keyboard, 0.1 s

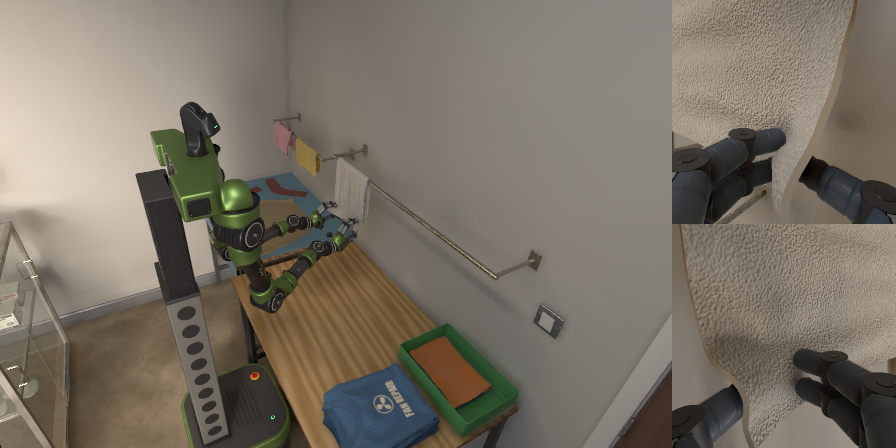R 117 990 1557, 65 -54 53, -48 -84 -26, 13, tips 0 -15 146, 12 15 147, -12 15 147. L 21 1005 1741, 80 -54 26, 48 83 27, 0, tips 0 5 139, 12 -7 142, -12 -7 142. Base. Camera 1349, 1 54 84, 100 -3 0

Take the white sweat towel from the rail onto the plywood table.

R> d1 f1 x9 thumb 0 4 -2 index 0 -3 -2 middle 0 -3 -2 L> d1 f1 thumb 0 -1 0 index 0 1 0 middle 0 1 0
